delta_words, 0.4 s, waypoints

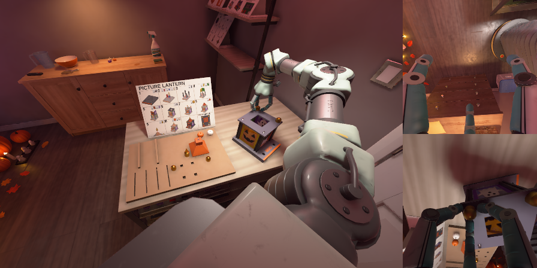R 307 466 654, 0 100 -1, -5 -1 -100, 32, tips 0 -24 147, 21 12 146, -20 11 146. L -567 370 -188, 0 100 0, 76 0 65, 142, tips 0 82 147, 71 -41 147, -71 -41 147. Base. Head -40 46. Camera 647, 0 72 70, 100 0 0

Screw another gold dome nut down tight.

R near 1 ccw 63t500500500i500500500m500500500 L right 0 B500500500
